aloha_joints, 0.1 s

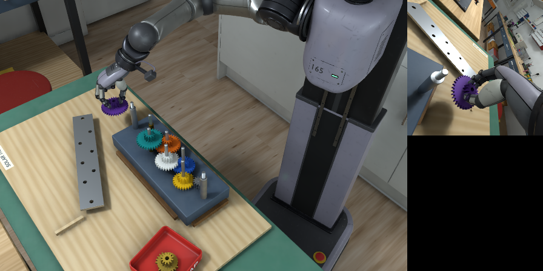R joints 144 113 39 117 -134 -74 50, 408 -445 962, 0 -1 -100, 80 -60 0, 17, tips 12 24 104, 21 53 105, 5 54 105, -8 34 50. Torso joints 816. Base. Camera 928 239 1730, -54 -40 -74, -60 80 1
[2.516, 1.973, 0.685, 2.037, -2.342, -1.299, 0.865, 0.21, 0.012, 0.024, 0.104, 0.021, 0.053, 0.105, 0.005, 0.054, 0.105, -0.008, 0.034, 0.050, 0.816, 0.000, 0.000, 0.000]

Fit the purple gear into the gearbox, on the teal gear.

[2.545, 1.926, 0.836, 2.100, -2.183, -1.427, 0.757, 0.03, 0.014, 0.043, 0.098, 0.019, 0.043, 0.101, 0.005, 0.044, 0.101, -0.008, 0.034, 0.049, 0.816, 0.000, 0.000, 0.000]
